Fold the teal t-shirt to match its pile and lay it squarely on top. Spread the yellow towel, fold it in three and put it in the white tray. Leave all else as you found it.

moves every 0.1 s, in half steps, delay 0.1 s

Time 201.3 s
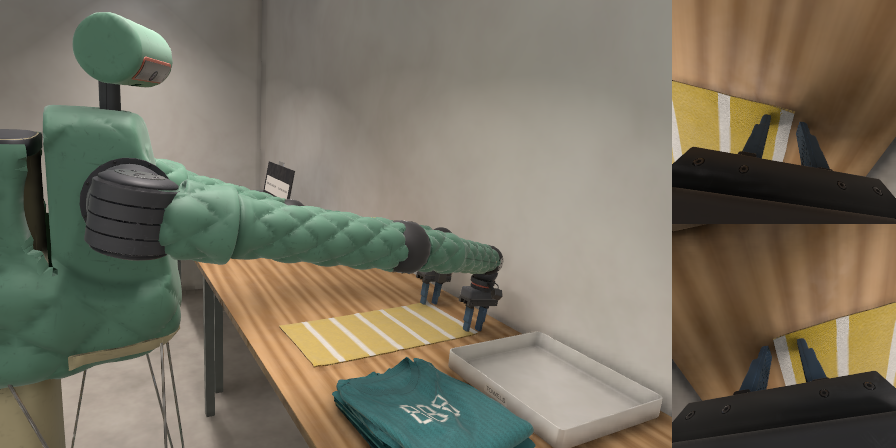C513 R610659599489599495411487456037e537569506 L586658648489599495589512544037e466585636

R493502493 L496502497
R493500493 L496502497
R493502493 L498502496
L498504496
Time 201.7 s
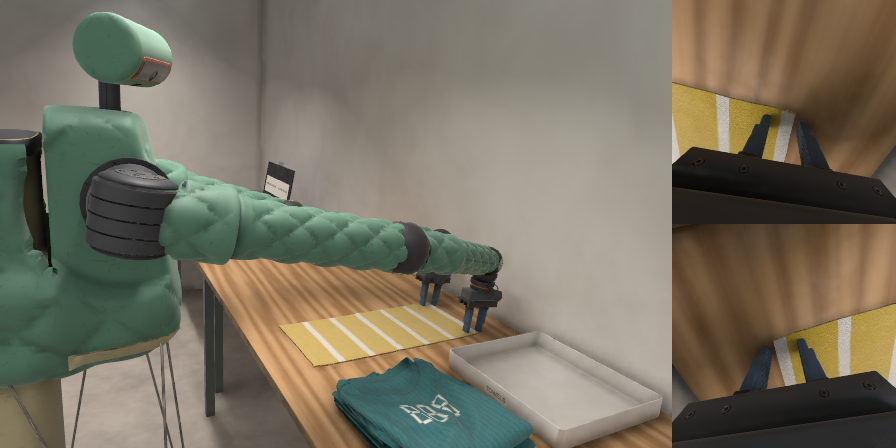C513 R610660599489599495411488456037e537570507 L586660648489599495589512544037e465586636

R493502493500500500496 L498504496500500500495
R491502491 L495504495
R489502491500500500494 L493504495500500502491
R489500491 L493502495
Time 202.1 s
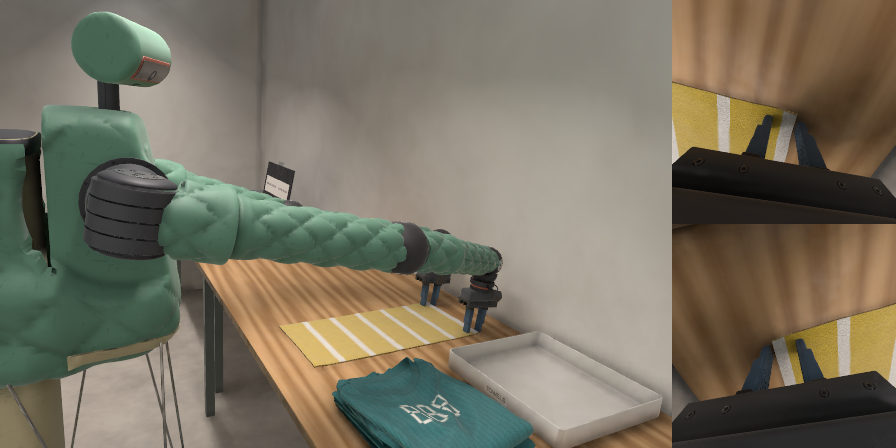C513 R610660599489599495411488456028e536570507 L586660648490599495589512544028e465586636

R489500491500500502494 L493502493498500500495
L491502493
R489500491498500500496 L491500493500500502495
R487500492 L491500493
